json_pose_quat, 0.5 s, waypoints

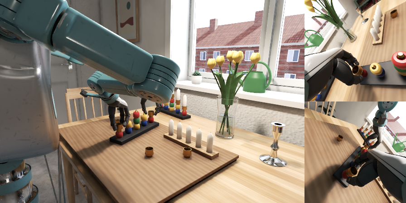R 383 -18 97, 1 0 -100, 92 39 0, 35, tips 16 21 125, 24 71 125, 7 72 125. L 602 55 96, 0 0 -100, -74 67 0, 35, tips 14 -22 124, 24 -71 125, 6 -72 126. Base. Camera 19 -706 374, 60 77 -23, 79 -62 0
{"right": {"position": [0.383, -0.018, 0.097], "rotation": [0.003, 0.554, 0.832, 0.000], "gripper": 0.035, "thumb": [0.016, 0.021, 0.125], "index": [0.024, 0.071, 0.125], "middle": [0.007, 0.072, 0.125]}, "left": {"position": [0.602, 0.055, 0.096], "rotation": [0.000, -0.403, 0.915, 0.002], "gripper": 0.035, "thumb": [0.014, -0.022, 0.124], "index": [0.024, -0.071, 0.125], "middle": [0.006, -0.072, 0.126]}, "base": [0.000, 0.000, 0.000]}

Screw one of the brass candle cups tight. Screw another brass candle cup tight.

{"right": {"position": [0.382, -0.019, 0.097], "rotation": [0.001, 0.184, 0.983, -0.001], "thumb": [0.016, 0.022, 0.125], "index": [0.023, 0.072, 0.125]}, "left": {"position": [0.603, 0.054, 0.098], "rotation": [-0.002, -0.734, 0.680, 0.001], "index": [0.024, -0.072, 0.125]}}
